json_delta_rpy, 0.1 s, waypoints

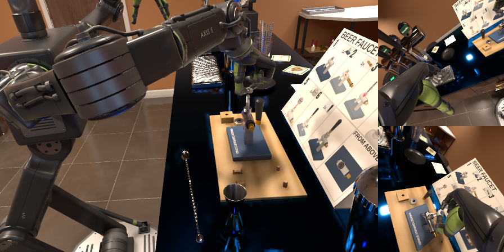R 551 -157 1112, 1 1 -100, 87 49 1, 8, tips 16 28 107, 18 58 109, 6 45 65, -10 42 58, -22 41 52. L 322 262 1250, 0 0 -100, -100 0 0, 96, tips 15 12 123, 21 -106 124, 4 -106 125, -13 -107 122, -28 -104 102. Base. Camera 329 -750 1406, 8 85 -53, 99 -14 -8

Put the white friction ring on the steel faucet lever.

{"right": {"position": {"x": -0.2, "y": 0.5, "z": -2.5}, "rotation": {"roll": 0.2, "pitch": 0.0, "yaw": 0.0}, "grip": 0.00, "thumb": {"thumb_x": -0.5, "thumb_y": 1.9, "thumb_z": -1.3}, "index": {"index_x": 1.4, "index_y": -5.0, "index_z": -2.1}, "middle": {"middle_x": 0.0, "middle_y": -0.2, "middle_z": 0.5}, "ring": {"ring_x": -0.1, "ring_y": -0.2, "ring_z": 0.2}, "little": {"little_x": 0.9, "little_y": -0.7, "little_z": 0.6}}, "left": {"position": {"x": -0.1, "y": -0.2, "z": 0.2}, "rotation": {"roll": 0.0, "pitch": -0.1, "yaw": 0.0}, "middle": {"middle_x": 0.0, "middle_y": 0.1, "middle_z": 0.0}}, "base": {"forward": -0.1, "left": 0.0, "turn_left": 0.0}}
